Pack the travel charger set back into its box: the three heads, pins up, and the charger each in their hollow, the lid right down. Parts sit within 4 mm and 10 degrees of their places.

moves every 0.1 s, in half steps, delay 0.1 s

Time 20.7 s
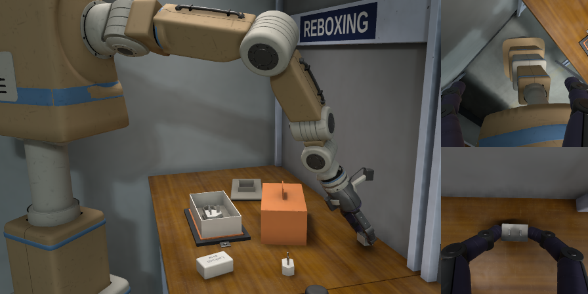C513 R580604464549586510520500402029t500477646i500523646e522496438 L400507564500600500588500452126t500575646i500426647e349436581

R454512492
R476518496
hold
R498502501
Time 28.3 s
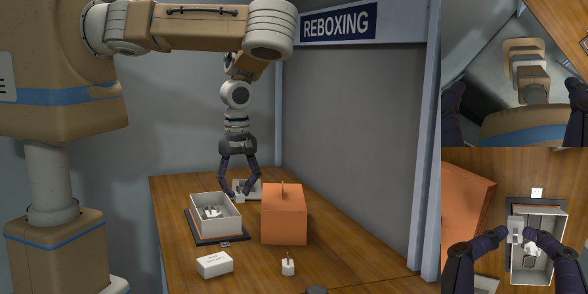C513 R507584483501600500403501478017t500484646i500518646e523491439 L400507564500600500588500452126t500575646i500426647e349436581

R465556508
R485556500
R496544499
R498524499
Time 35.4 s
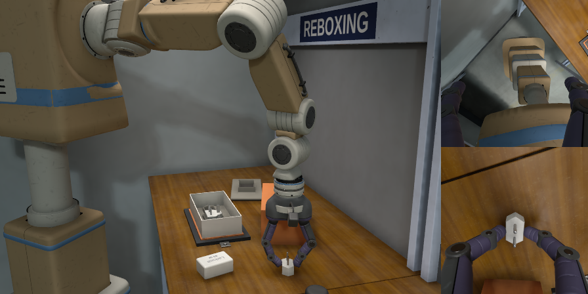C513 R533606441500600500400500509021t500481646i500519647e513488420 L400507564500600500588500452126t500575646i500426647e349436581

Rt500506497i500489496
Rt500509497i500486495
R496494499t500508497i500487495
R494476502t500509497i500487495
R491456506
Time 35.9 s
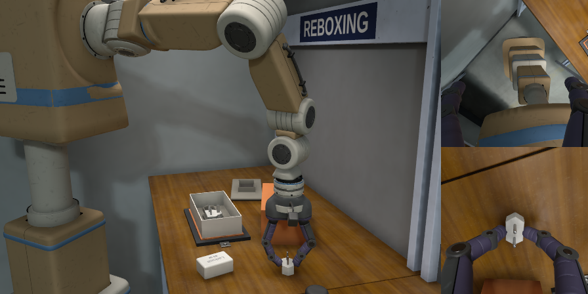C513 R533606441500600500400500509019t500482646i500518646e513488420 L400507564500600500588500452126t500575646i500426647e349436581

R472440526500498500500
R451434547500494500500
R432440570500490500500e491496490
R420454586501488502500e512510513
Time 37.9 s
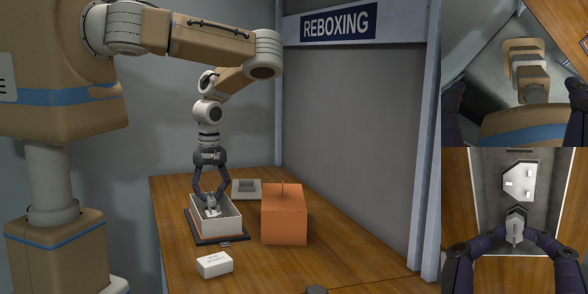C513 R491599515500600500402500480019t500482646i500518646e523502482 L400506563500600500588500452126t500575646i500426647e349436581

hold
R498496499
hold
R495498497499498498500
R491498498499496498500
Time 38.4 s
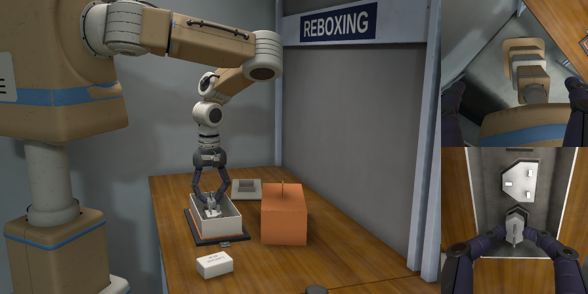C513 R491599515500600500402500480019t500482646i500518646e523503482 L400507564500600500588500452126t500575646i500426647e349436581

R491502498
R496506499
R498508499
R498508499
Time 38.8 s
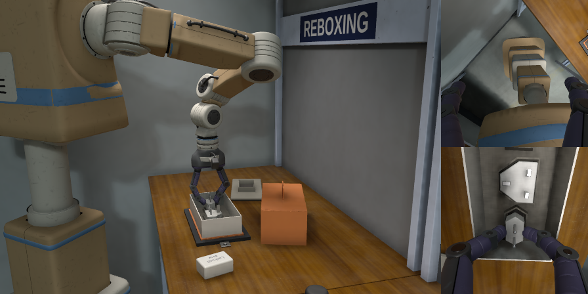C513 R491600515500600500402500478019t500482646i500518646e523504483 L400507564500600500588500452126t500575646i500426647e349436581

R498508499
R498508499
hold
hold
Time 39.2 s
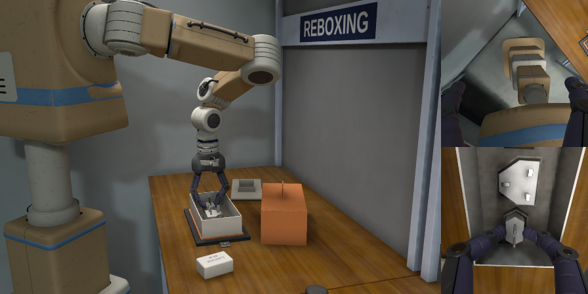C513 R491603515500600500402500478019t500482646i500518646e522505483 L400507564500600500588500452126t500575646i500426647e349436581

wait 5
Rt500505498i500494498
Rt500500499i500499500
Rt500498500i500502500
R498498499t500496500i500504500
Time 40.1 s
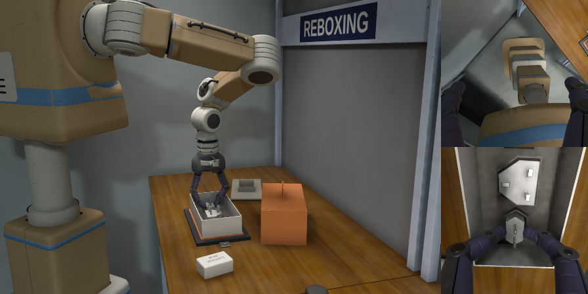C513 R490603515500600500402500478021t500481646i500519647e522505483 L400507564500600500588500452126t500575646i500426647e349436581

hold
Ri500502500
R498496499
hold
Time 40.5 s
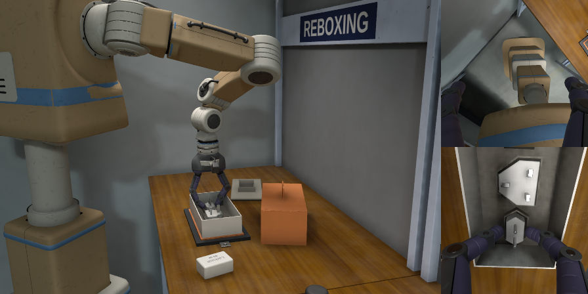C513 R491603515500600500402500478027t500478646i500522646e522505482 L400507564500600500588500452126t500575646i500426647e349436581

R498486499
R498466499
R499450502t500488500i500512500
R502448508t500480500i500520500
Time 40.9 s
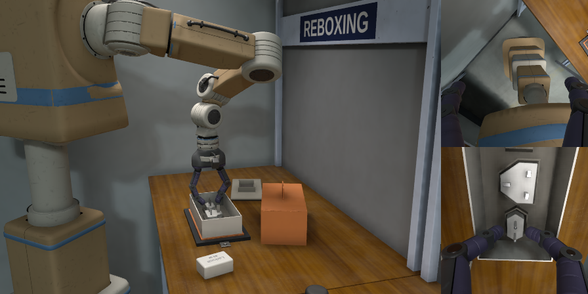C513 R491598515500600500402500478028t500477646i500522647e523504482 L400507564500600500588500452126t500575646i500426647e349436581

R514456529500502500500
R530472558500506500500t500490500
R546486585498512501500e488484547
R557496603500518500500e481488559
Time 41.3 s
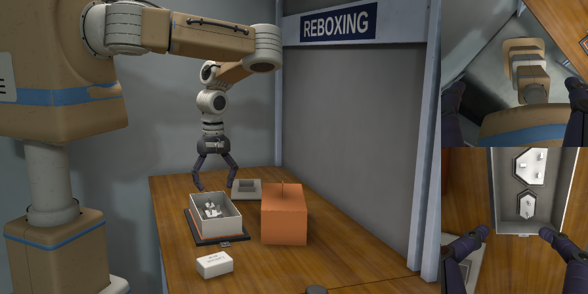C513 R495591524500600500402500481066t500458646i500541647e523499484 L400506563500600500588500452126t500575646i500426647e349436581

R562500612500522500500e471494574
R561502610499524498500
R561502608501524498500
R557506603501520498500
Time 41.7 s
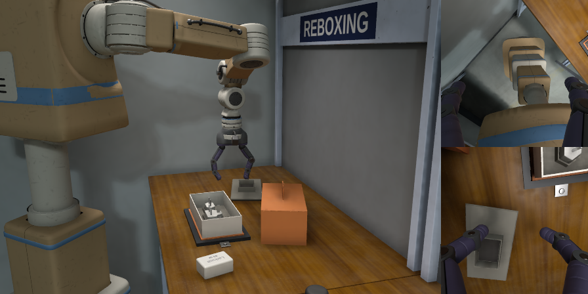C513 R509592547499600499400499497067t500458646i500541646e517497499 L400507564500600500588500452126t500575646i500426647e349436581

R551506590501514498500
R536506565501508498500
R521502540503504497500
R507500517
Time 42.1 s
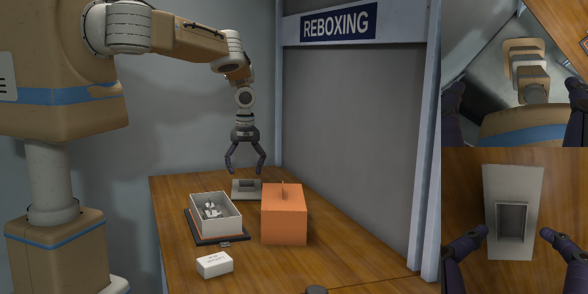C513 R519594564499600499400499506067t500458646i500541646e503500517 L400507564500600500588500452126t500575646i500426647e349436581

R500498500
hold
hold
hold
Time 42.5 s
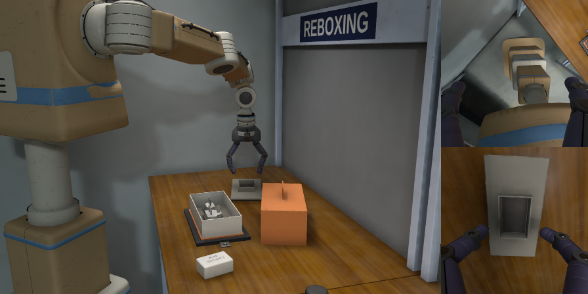C513 R519594565500600500400500506067t500458646i500541646e499501520 L400506563500600500588500452126t500575646i500426647e349436581

hold
R495496491
hold
hold
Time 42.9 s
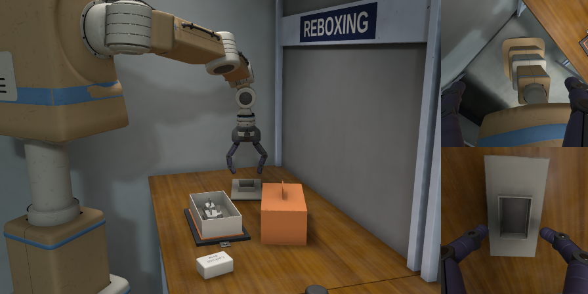C513 R519594565500600500400500506067t500458646i500541646e500501519 L400507564500600500588500452126t500575646i500426647e349436581

hold
hold
R495510495
R495526495e477522515
R495538495e462536521
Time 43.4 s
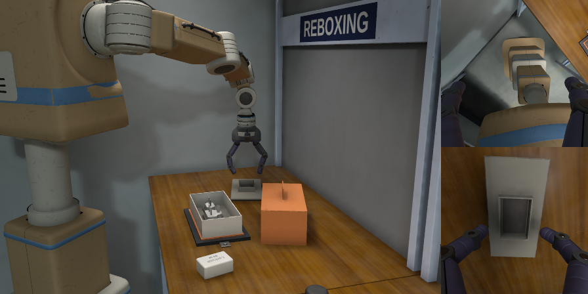C513 R519595565500600500400500506067t500458646i500541646e500502519 L400506564500600500588500452126t500575646i500426647e349436581

R497540497t500505500i500495500e452542521
R497534497e455540516
R497522497t500505500i500495500
R495510495t500505500i500495500
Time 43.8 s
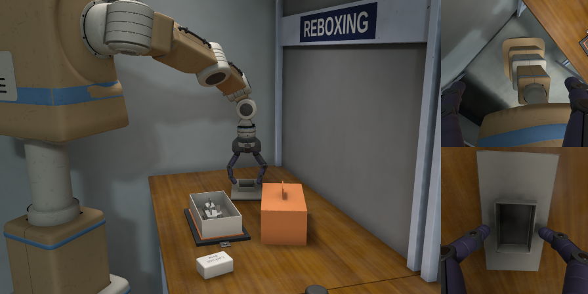C513 R519604565500600500400500506061t500461646i500538647e492509522 L400506564500600500588500452126t500575646i500426647e349436581

Rt500505500i500495500
Rt500505500i500495500
Rt500501500i500499500
Rt500503499i500495499
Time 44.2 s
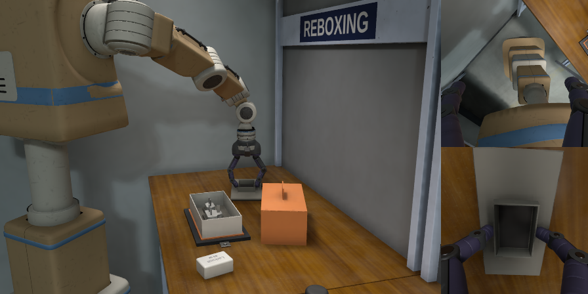C513 R519605565500600500400500506050t500466646i500533646e490511523 L400507564500600500588500452126t500575646i500426647e349436581

Rt500506499i500490498
Rt500509498i500486497
hold
Rt500510498i500486497
hold
R496494493
R496492493
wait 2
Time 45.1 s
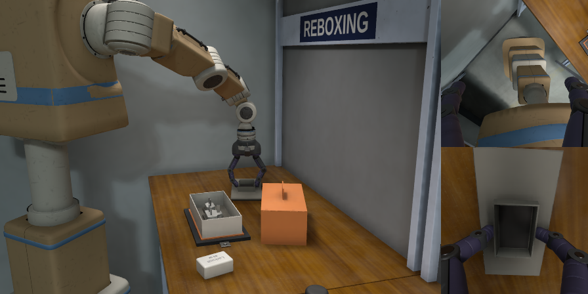C513 R519605565500600500400500506049t500467646i500533646e490511523 L400507564500600500588500452126t500575646i500426647e349436581

hold
R496476493
R492458488
R487440476498500501500
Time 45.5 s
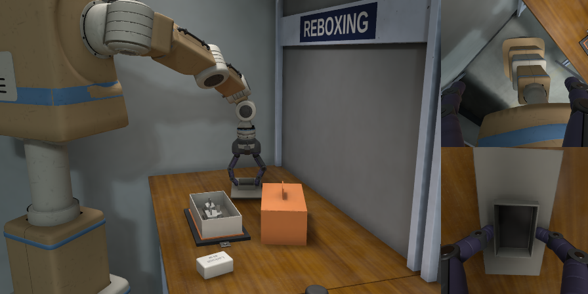C513 R519603565500600500400500506049t500467646i500533646e492509522 L400507564500600500588500452126t500575646i500426647e349436581

R485430467
R482428455500500500500
R472442435
R465454418500498500500e562464423
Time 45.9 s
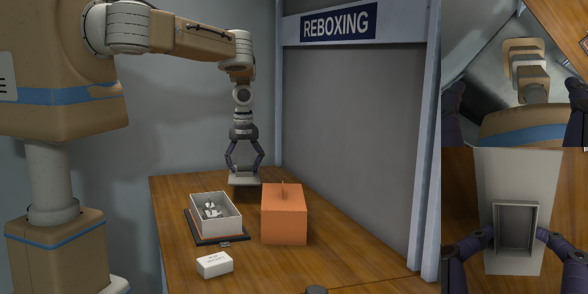C513 R517590558501600500400501506049t500467646i500533646e509500511 L400507564500600500588500452126t500575646i500426647e349436581

R456466400499492502500e555454419
R450480385497488503500e544468419
R446492378497482503500e537486415
R448500379497478503500
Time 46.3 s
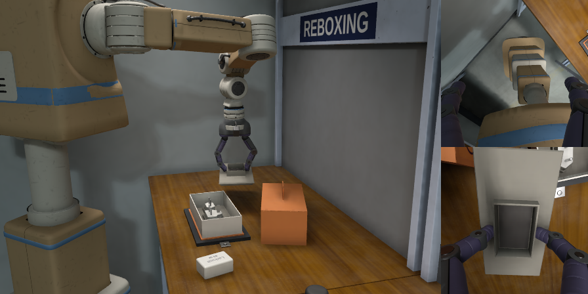C513 R509584537501600501400501500049t500467646i500533646e521492493 L400506564500600500588500452126t500575646i500426647e349436581

R448504377497476503500
R448506377497476503500
R451510389499478502500
R454514401498484501500
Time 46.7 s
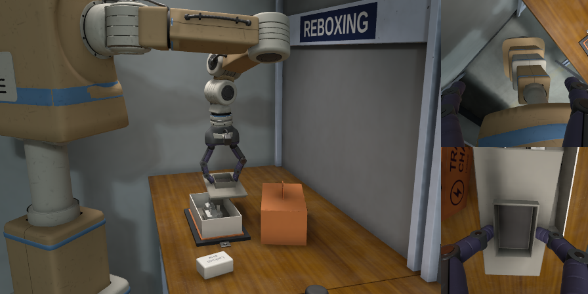C513 R499585513501600501401501483049t500467646i500533646e526493476 L400506563500600500588500452126t500575646i500426647e349436581

R466516428498492501500
R480518458498496501500
R490512480
R494504493498500501500
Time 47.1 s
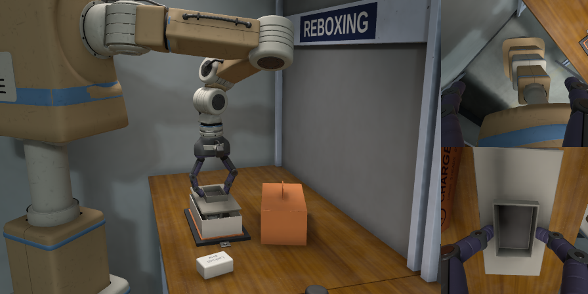C513 R494589500501600501403501477049t500467646i500533646e526496466 L400506563500600500588500452126t500575646i500426647e349436581

hold
hold
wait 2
R498496501
R499498504
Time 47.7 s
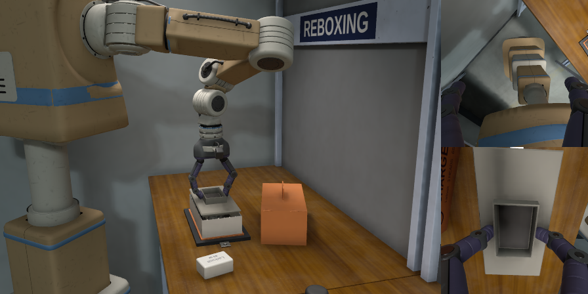C513 R493589500500600500403500478049t500467646i500533646e526497466 L400507563500600500588500452126t500575646i500426647e349436581

hold
hold
hold
R498498499
R498502499
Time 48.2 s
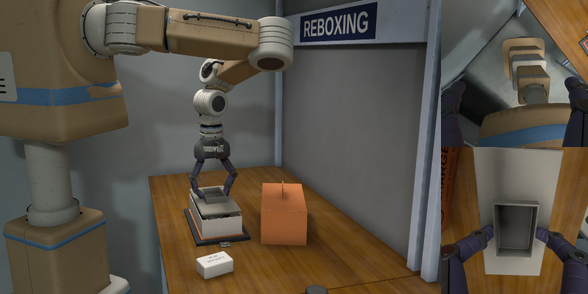C513 R494589501500600500403500478049t500467646i500533646e526497467 L400507564500600500588500452126t500575646i500426647e349436581

R498506501
R498508501
R496508499
R496506499
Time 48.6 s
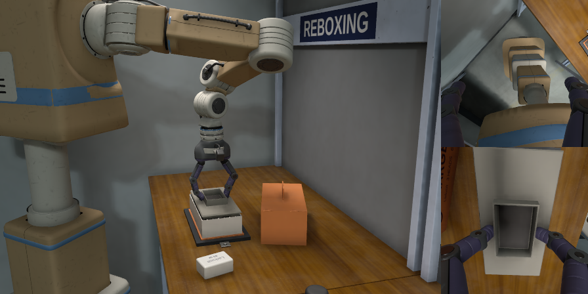C513 R494591501500600500403500478049t500467646i500533646e526497467 L400507564500600500588500452126t500575646i500426647e349436581

R498504499
R498502499
hold
hold
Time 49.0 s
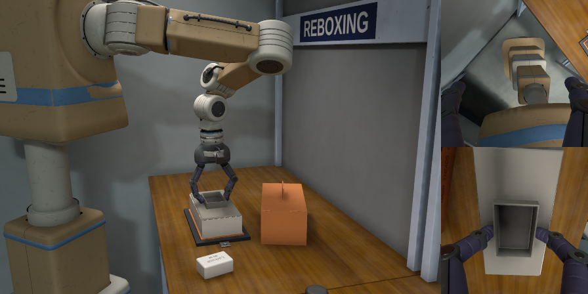C513 R494593501500600500403500478049t500467646i500533646e526498467 L400507564500600500588500452126t500575646i500426647e349436581

Rt500508499i500488498
Rt500503499i500495499
Rt500499500i500501500
Rt500497500i500503500
Rt500496500i500505500
Rt500495500i500505500
hold
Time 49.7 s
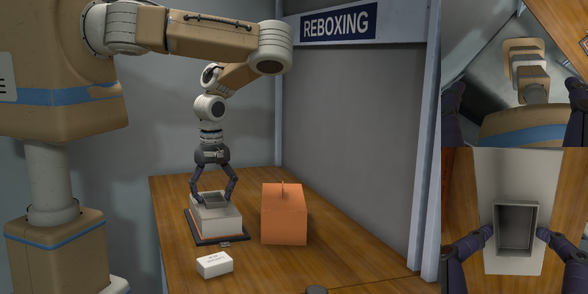C513 R494593501500600500403500478056t500463646i500536646e526498467 L400507564500600500588500452126t500575646i500426647e349436581

hold
Rt500501500i500500501
R498482499t500501500i500499500
R498464499i500499500
R504456484500508500500
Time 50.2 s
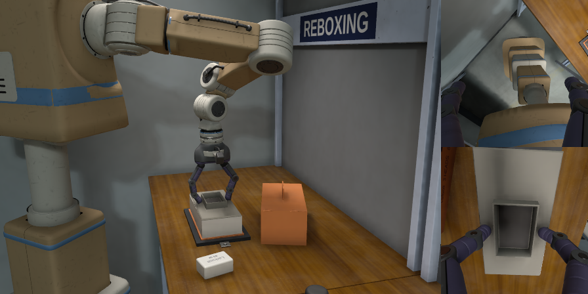C513 R494592500500600500403500478061t500461646i500539647e526498467 L400507564500600500588500452126t500575646i500426647e349436581

R513458465500518500500
R525472446500538500500
R532488433500558500500
R534498428500570500500
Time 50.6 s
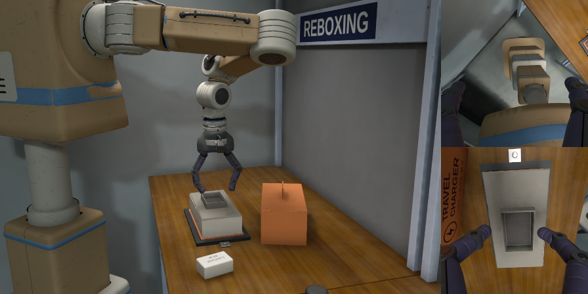C513 R497584494500600500400500492060t500461646i500538646e526493456 L400507564500600500588500452126t500575646i500426647e349436581

R534502428500576500500
R533508431500576500500
R533512431498578501500
R532516433500572500500
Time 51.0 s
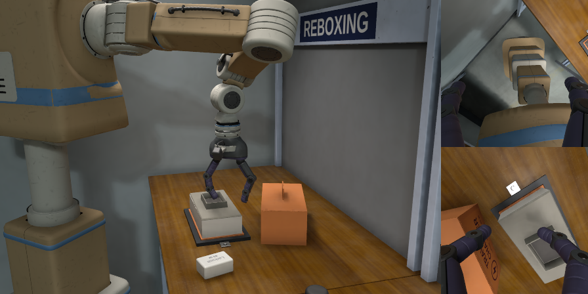C513 R505585480500600500410500544060t500461646i500538646e521491436 L400506563500600500588500452126t500575646i500426647e349436581

R531522431500566500500e462490436
R525528446499546498500e474498457
R515532465499524498500
R506522484500510500500
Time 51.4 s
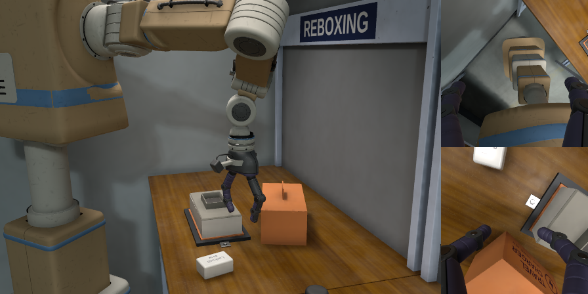C513 R511590467500600500438500579060t500461646i500538646e515489423 L400507563500600500588500452126t500575646i500426647e349436581

R500508494500502500500
R498498499
hold
hold
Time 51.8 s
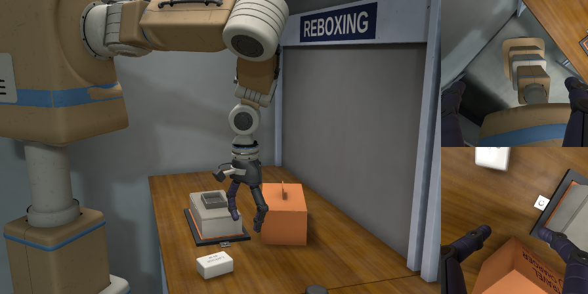C513 R513594464500600500442500581060t500461646i500538646e514489423 L400507564500600500588500452126t500575646i500426647e349436581

hold
B498501497
B491506484
B481513467
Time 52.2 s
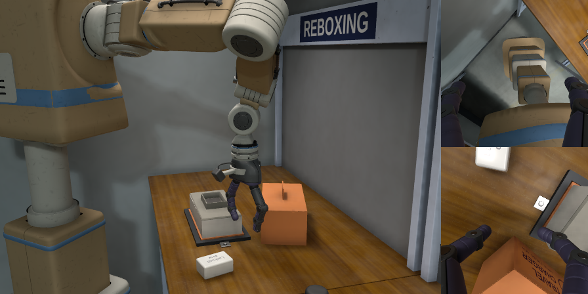C513 R512594464500600500442500581060t500461646i500538646e514489422 L401507563500600500587500451126t500575646i500426647e349436581

B474517455
B474517456
B480513466
hold
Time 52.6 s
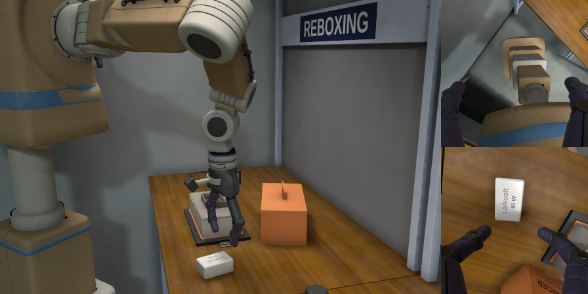C513 R498593445500600500451500587060t500461646i500538646e495488404 L397506556500600500582500442126t500575646i500426647e348436580

hold
hold
hold
hold
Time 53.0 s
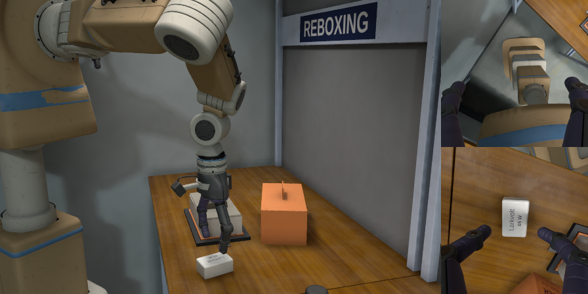C513 R495594442500600500453500589060t500461646i500538646e491489400 L398507556500600500580500440126t500575646i500426647e349436580

hold
hold
hold
R500500500
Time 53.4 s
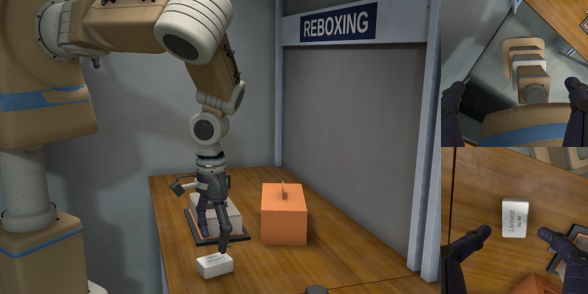C513 R494593441500600500454500589060t500461646i500538646e491489400 L397506555500600500580500440126t500575646i500426647e349436580

R498512501
R496526501
R496536501
R498540501t500505500i500495500
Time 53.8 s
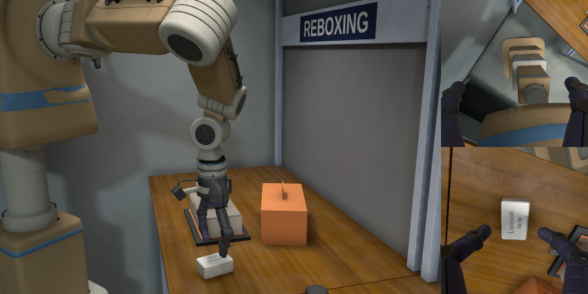C513 R495597442500600500453500589060t500461646i500538646e492489402 L398507555500600500580500440126t500575646i500426647e349436580

R498534501
R498524499t500505500i500495500
R498510499t500505500i500495500
Rt500505500i500495500
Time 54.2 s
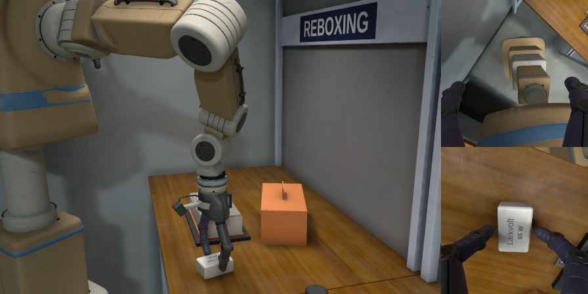C513 R495604442500600500453500589051t500466646i500534646e496492406 L398507556500600500580500440126t500575646i500426647e349436580

Rt500505500i500495500
Rt500505500i500495500
Rt500502500i500495500
Rt500503499i500495499 L496498499
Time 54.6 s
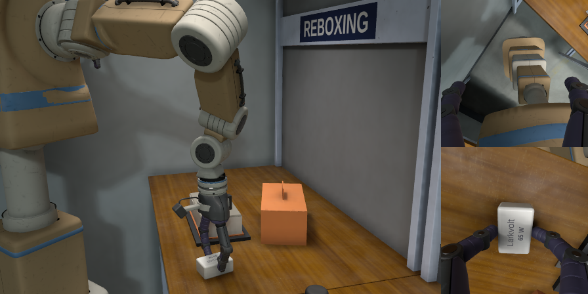C513 R495605442500600500453500589041t500471646i500529647e496492406 L397507555500600500580500440126t500575646i500426647e349436580

Rt500509497i500486496
Rt500515495i500479493
R496494499t500516496i500478493
R496480501t500516496i500477493
R498460507500498500500
R496438524500486500500
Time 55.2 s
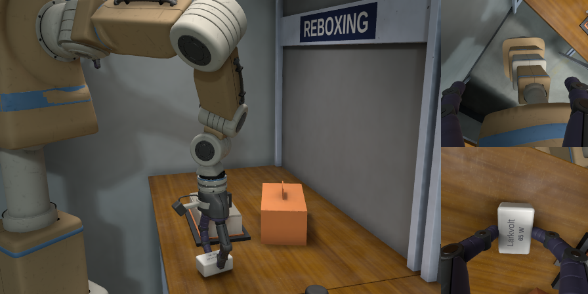C513 R495602442500600500453500588038t500473646i500528646e495491406 L398506555500600500580500440126t500575646i500426647e349436580

R497424542500472500500
R497428565500452500500
R498438585500436500500
R497454596498428501500
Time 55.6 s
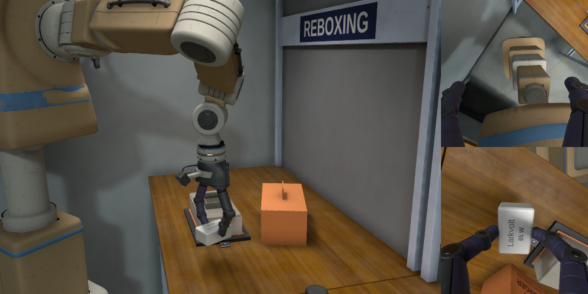C513 R494589452500600500432500574038t500473646i500528646e495490405 L397506555500600500580500440126t500575646i500426647e349436580

R496464599498426501500
R494470601500424500500e547500603
R494476601500424500500
R495480603500426500500
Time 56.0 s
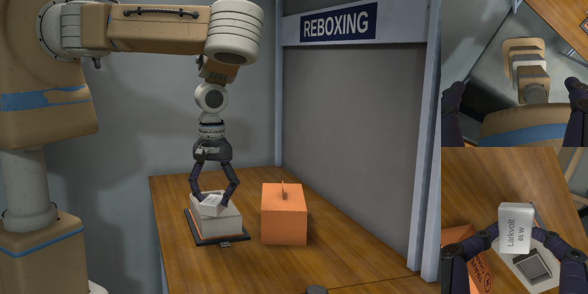C513 R494582473500600500404500528038t500473646i500528646e505492424 L398507556500600500580500440126t500575646i500426647e349436580

R493486603500430500500e521482615
R496492601502444499500e512476611
R498500592502462499500e504482598
R495514559502482499500
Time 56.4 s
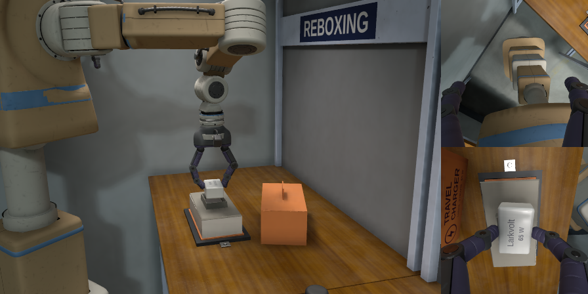C513 R494580495500600499401499483038t500473646i500528646e510488448 L397507556500600500580500440126t500575646i500426647e349436580

R496522532502492499500
R498514509
hold
hold
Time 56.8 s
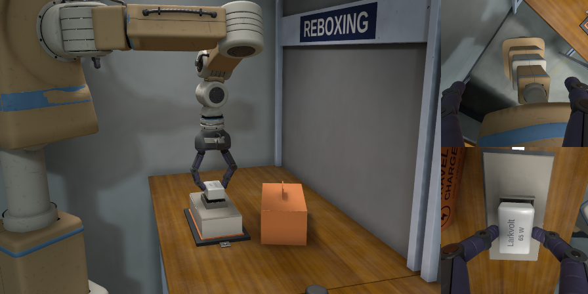C513 R494584501500600500403499477038t500473646i500528646e509489457 L397506555500600500580500440126t500575646i500426647e349436579

R496496499
hold
R496502499
R495506497499498498500
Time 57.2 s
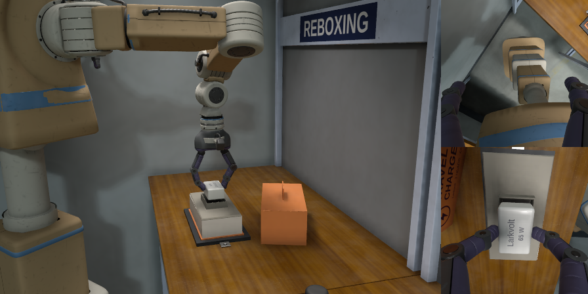C513 R494584501500600500403500477038t500473646i500528646e509489457 L397506556500600500580500440126t500575646i500426647e349436580

R497508497
R498508499
R496508499
R496508501
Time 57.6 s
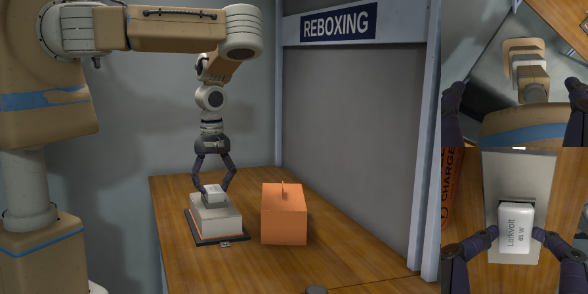C513 R494587501500600500403500477038t500473646i500528646e509491457 L397506555500600500580500440126t500575646i500426647e349436580

R498508501
R498508499
hold
hold
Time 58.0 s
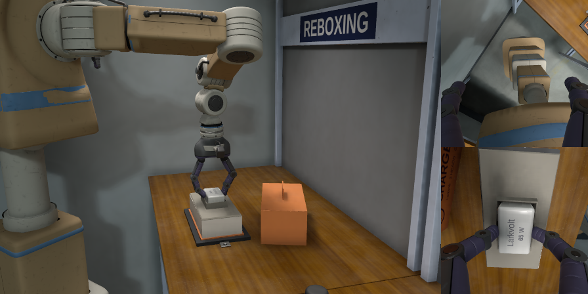C513 R494589501500600500403500477038t500473646i500528646e509492458 L397506555500600500580500440126t500575646i500426647e349436580

hold
R498498499t500508498i500488497
Rt500499500i500499500
Rt500498500i500502500
Rt500496500i500504500
Rt500494500i500507500
